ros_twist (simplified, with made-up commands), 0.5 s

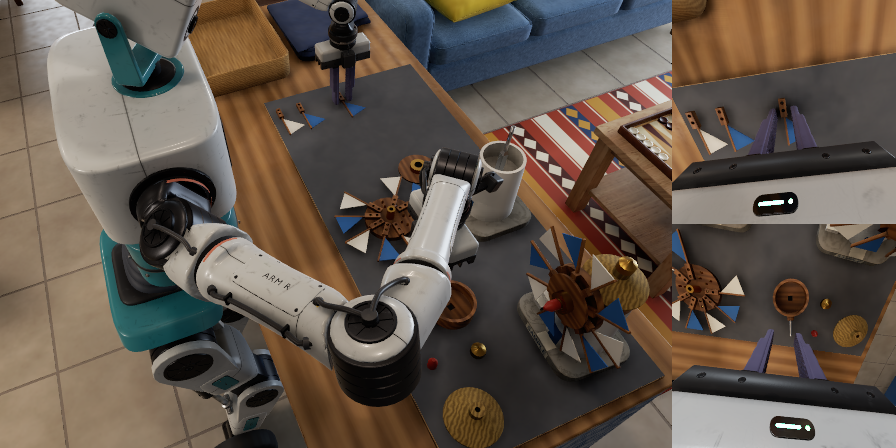R 410 -301 980, 0 0 -100, 0 -100 0, 38. L 521 346 846, -1 0 -100, 100 0 -1, 26. Base. Camera 78 -693 1770, 23 56 -79, 92 -38 -1

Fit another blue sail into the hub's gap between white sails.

right_twist: {linear: {x: 0.000, y: 0.000, z: 0.000}, angular: {x: 0.00, y: 0.00, z: 0.00}}
right_gripper: {position: 0.038}
left_twist: {linear: {x: 0.000, y: 0.001, z: -0.001}, angular: {x: 0.00, y: 0.00, z: 0.00}}
left_gripper: {position: 0.000}
cmd_vel: {linear: {x: 0.000, y: 0.000}, angular: {z: 0.000}}
